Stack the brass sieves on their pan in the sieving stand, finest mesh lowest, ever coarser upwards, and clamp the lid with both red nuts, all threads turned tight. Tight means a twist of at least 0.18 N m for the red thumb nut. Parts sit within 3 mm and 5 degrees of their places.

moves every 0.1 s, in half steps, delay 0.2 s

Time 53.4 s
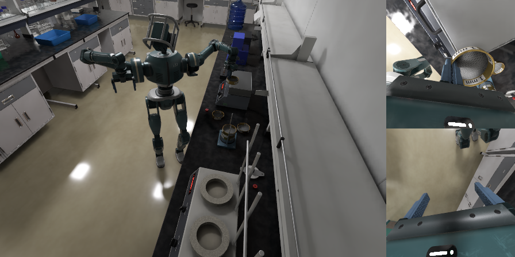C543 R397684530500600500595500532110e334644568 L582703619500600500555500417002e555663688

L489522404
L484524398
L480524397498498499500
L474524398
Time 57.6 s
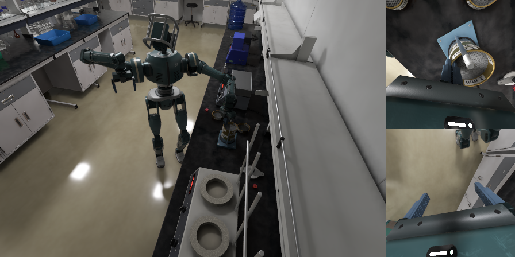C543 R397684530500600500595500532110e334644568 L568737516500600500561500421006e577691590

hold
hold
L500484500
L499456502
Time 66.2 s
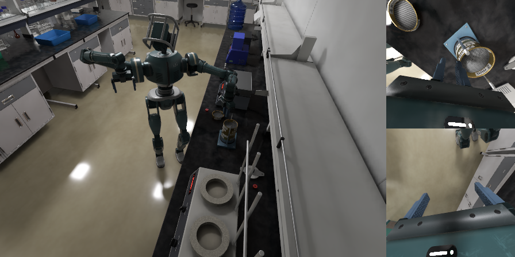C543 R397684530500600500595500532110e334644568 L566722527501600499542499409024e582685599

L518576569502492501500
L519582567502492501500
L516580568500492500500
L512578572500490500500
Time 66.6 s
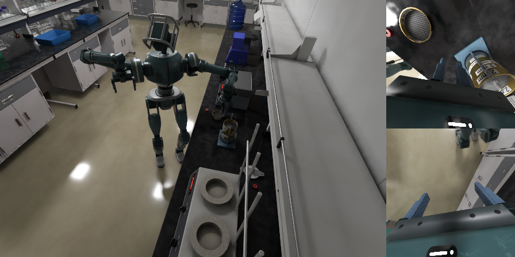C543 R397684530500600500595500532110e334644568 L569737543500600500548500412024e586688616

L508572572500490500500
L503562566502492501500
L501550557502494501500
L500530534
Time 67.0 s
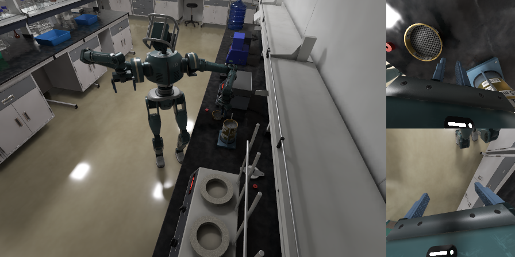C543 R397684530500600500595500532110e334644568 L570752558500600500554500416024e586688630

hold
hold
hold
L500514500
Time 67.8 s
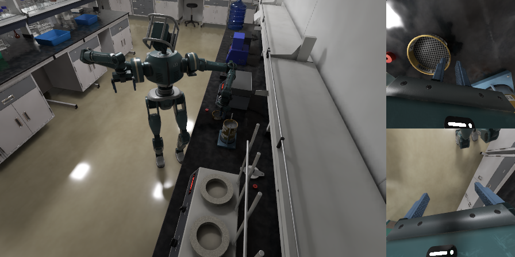C543 R397684530500600500595500532110e334644568 L570761562500600501555501416024e586688633

L500508500
hold
hold
L500500500500500500476
hold
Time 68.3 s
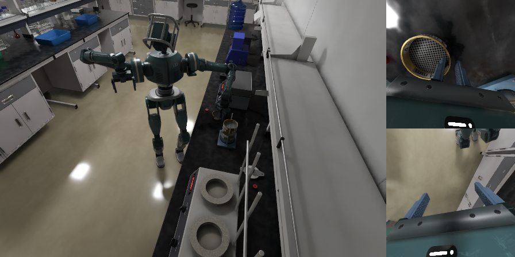C543 R397684530500600500595500532110e334644568 L570764562500600501555500416024e586689632

hold
hold
hold
hold
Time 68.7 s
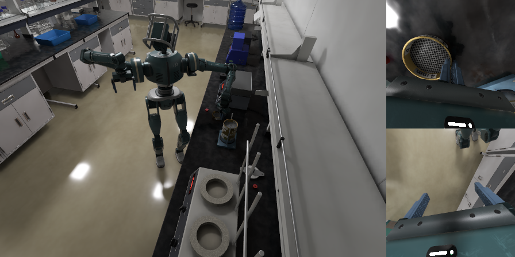C543 R397684530500600500595500532110e334644568 L570764562500600501555501416003e586689632

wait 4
L500496500
L500472497
L497446490498498499500
L491430464500488500500
L486426436500478500500
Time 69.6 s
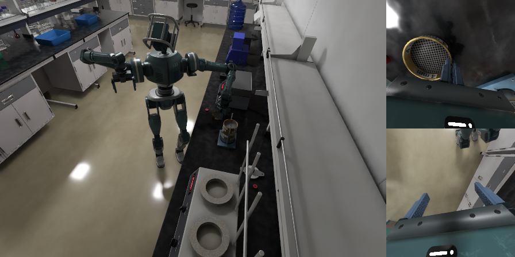C543 R397684530500600500595500532110e334644568 L570760562500600500555500416003e586688633

L480426417500474500500e498510420
L478428413500472500500e494504412
L478428413500472500500e489500409
L478430416499472502500
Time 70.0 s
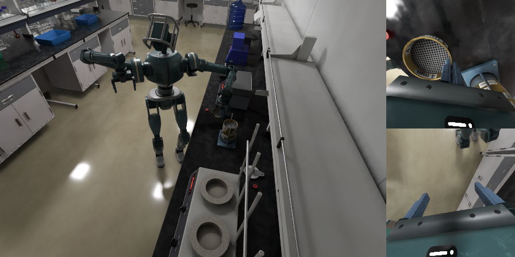C543 R397684530500600500595500532110e334644568 L567745548500600500567500426003e586690618

L480430415500472500500
L481432416500472500500
L485432414500472500500
L498434413500472500500
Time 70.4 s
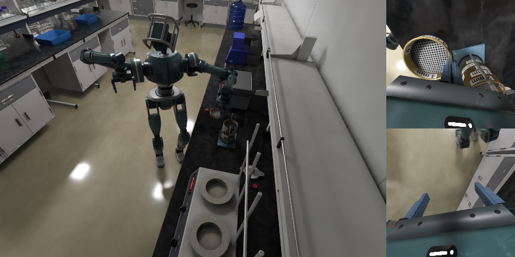C543 R397684530500600500595500532110e334644568 L563730530500600501581500441003e581688598

L526442415498472499500
L553456425498472499500
L582476440498472499500
L596494458500474500500
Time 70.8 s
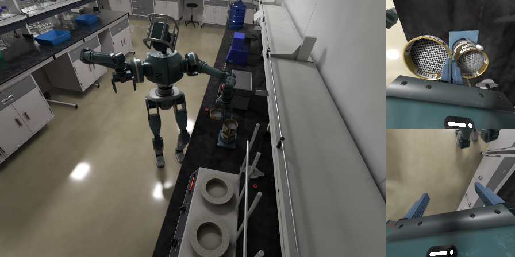C543 R397684530500600500595500532110e334644568 L565717512500600501591500459003e573682582

L595504474500476500500
L579508485498482499500
L546506494497490498500
hold
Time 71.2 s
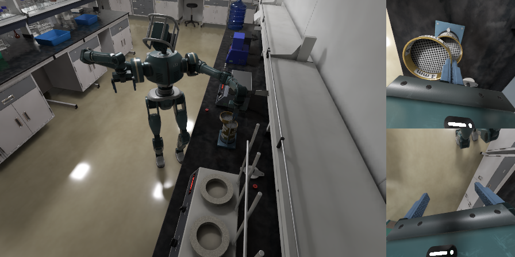C543 R397684530500600500595500532110e334644568 L583716504499600501597501477003e567677574

hold
hold
hold
hold
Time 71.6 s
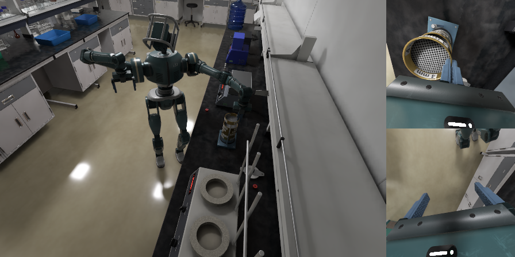C543 R397684530500600500595500532110e334644568 L587716503500600500598500479003e567677574

L500518503502500501500
L502536504
L502536504
L502526501
L500520500
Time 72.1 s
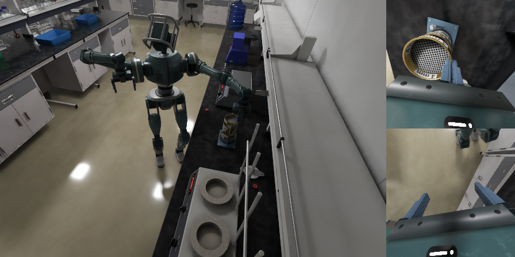C543 R397684530500600500595500532110e334644568 L587721504500600501598500479003e568680575

L500520500
L500512500e504498505
hold
hold
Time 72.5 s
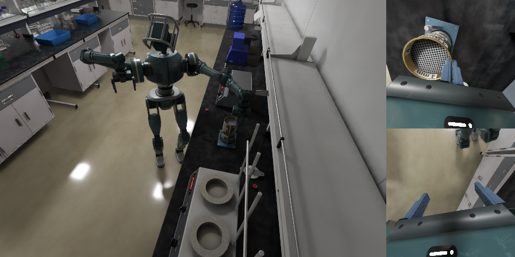C543 R397684530500600500595500532110e334644568 L587725504500600501598500479003e568681575

hold
L500502500498500499540
L500502500498500499540
L500502500500500500540
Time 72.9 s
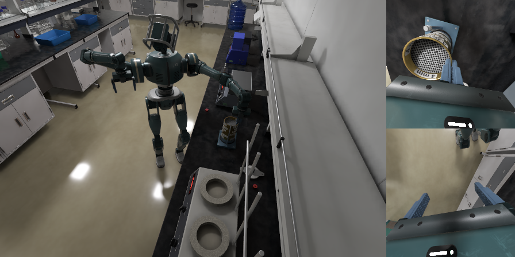C543 R397684530500600500595500532110e335645568 L587725504500600501598500480003e568681576

hold
hold
hold
hold
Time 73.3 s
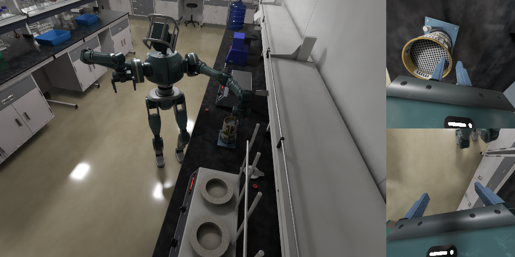C543 R397684530500600500595500532110e335645568 L587726504500600501598500480037e568681576

hold
L500496500
L499472502
L499446509
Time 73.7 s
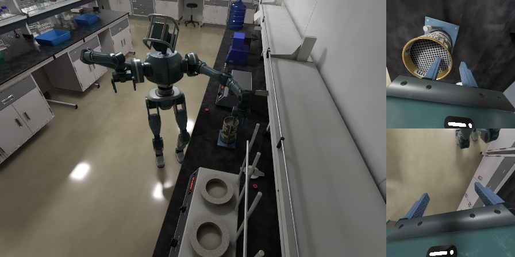C543 R397684530500600500595500532110e335645568 L587725504500600501598500480045e568681576

L494438540500502500500
L489446578
L489460605500502500500
L488472614500504500500e561498612
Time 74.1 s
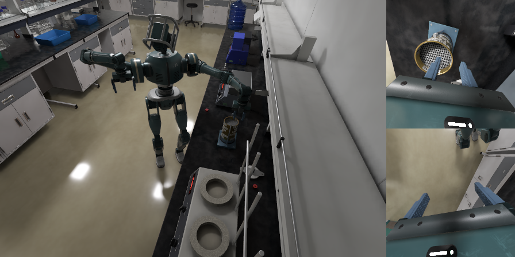C543 R397684530500600500595500532110e335645568 L586714512500600500598500479045e574678583

L485482614e550494613
L484486616502502501500e537496610
L488492617502504501500e529500608
L491494616
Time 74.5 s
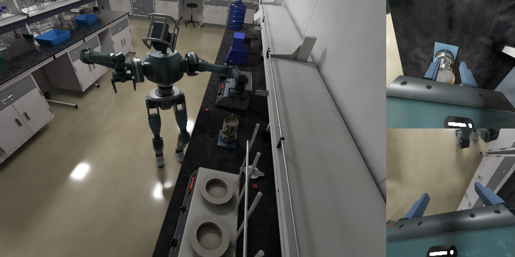C543 R397684530500600500595500532110e334644568 L583709536501600500597499477045e585678607

L491498616500504503500
L493500617
L493502617502502501500
L492504615502504501500
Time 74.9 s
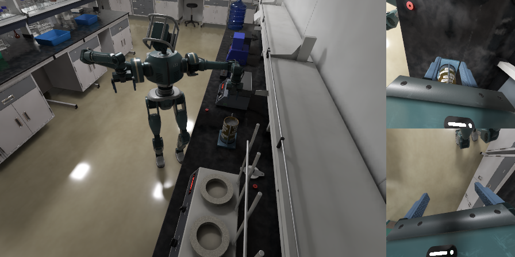C543 R397684530500600500595500532110e334644568 L581708560501600499597499474045e587678631

L493502600
L495502580502502501500
L498502545
L498502516
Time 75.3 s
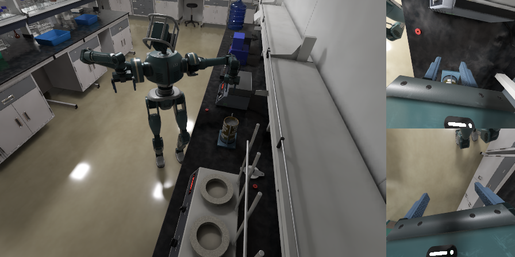C543 R397684530500600500595500532110e334644568 L579708580501600499596499472045e583676652

hold
hold
hold
B502499500
B505496501
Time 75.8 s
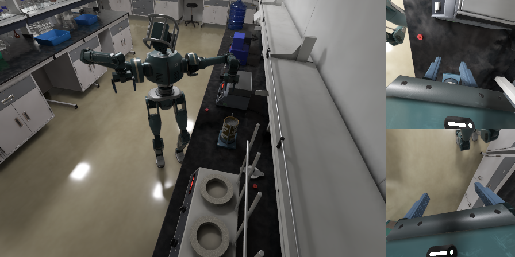C543 R397684530500600500595500532110e334644568 L579708582500600500596500472045e582675654

B509493502
B513490503
B517487504
B520485505
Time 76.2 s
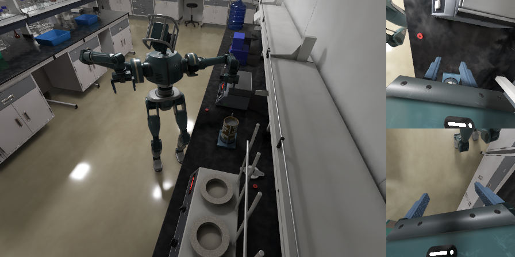C543 R397684527500600500595500532110e333644564 L578708580500600500596500472045e580675651

B524482506
B528479506
B531477507
B533475508
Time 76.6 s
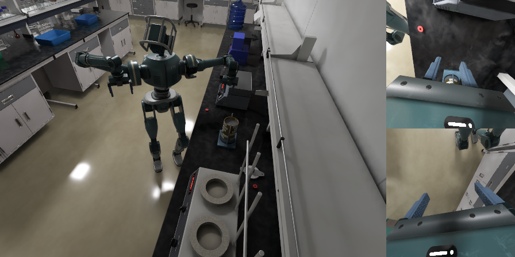C543 R394684516500600500594500534110e330644550 L575709571500600500597500474045e576675641

B536473508
B539470509
B542469509
B545467510
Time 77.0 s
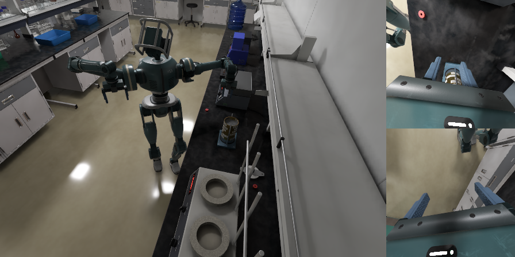C543 R391684497500600500593500536110e326644529 L570708557500600500597500476045e569675626

B547466511
B548464512
B550463511
B551462511
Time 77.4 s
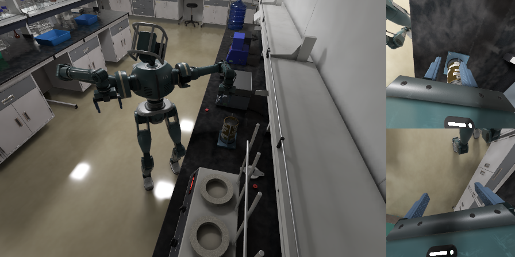C543 R388684472500600500592500539110e321644502 L565709538500600500598500479045e561675607

B553461512
B554460513
B554460512
B554459512
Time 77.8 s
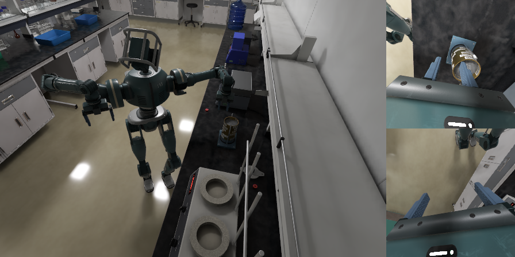C543 R384684444500600500591500542110e317644471 L559709516500600500598500483045e553675585

B554459512
B554460513
B554460513
B553461512
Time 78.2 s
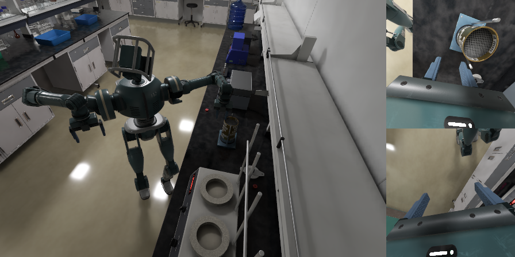C543 R381684415500600500589500545110e314644439 L554708492500600500599500486045e546675561

B552462511
B551463511
B549463511
B546465511
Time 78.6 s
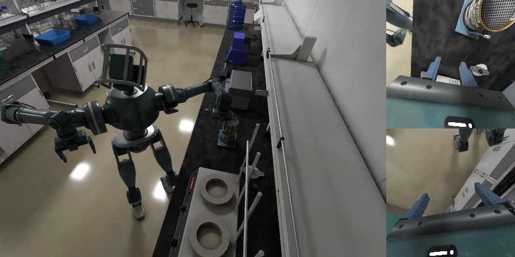C543 R380684386500600500588500548110e312644408 L550708470500600500599500490045e539675538

B545466511
B543468510
B540470509
B537473508
